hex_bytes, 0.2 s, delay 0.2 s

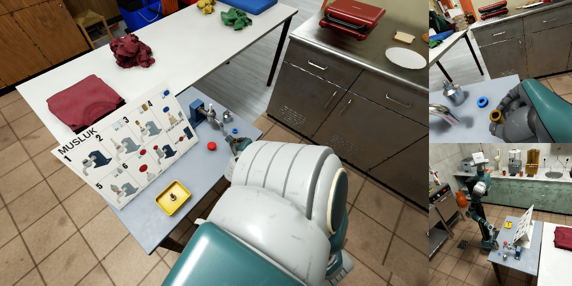R 92 704 459, -36 64 68, 88 0 47, 9, tips 16 30 125, 15 65 126, 6 43 74, -10 40 66, -22 39 59. Base. Head -57 57. Camera 729, 0 84 54, 100 0 0

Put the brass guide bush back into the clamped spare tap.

81A8007F0800800800FFF80D84E7E88117AB7E98008007EC8008007ED80F7FE7E0800800800800800
